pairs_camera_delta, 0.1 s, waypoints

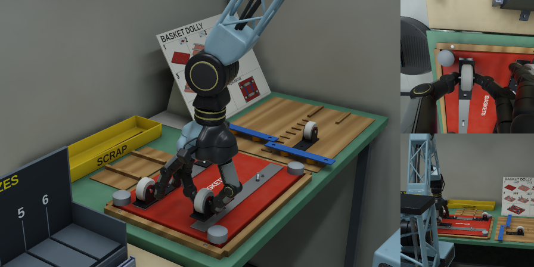R 11 133 1228, -4 91 42, -83 -27 49, 23, tips 0 -26 175, 30 94 176, 0 20 178, -30 95 176. Base. Camera 695, 1 -91 -40

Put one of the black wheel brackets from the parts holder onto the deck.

position x=-1 y=+14 z=+7 rotation rx=-0.2 ry=+0.2 rz=-0.4 grip=-14 thumb thumb_x=+0 thumb_y=+13 thumb_z=-5 index index_x=+0 index_y=+0 index_z=+0 middle middle_x=+0 middle_y=-21 middle_z=-9 ring ring_x=+0 ring_y=+0 ring_z=+0 | base forward=+0 left=+0 turn_left=+0.1
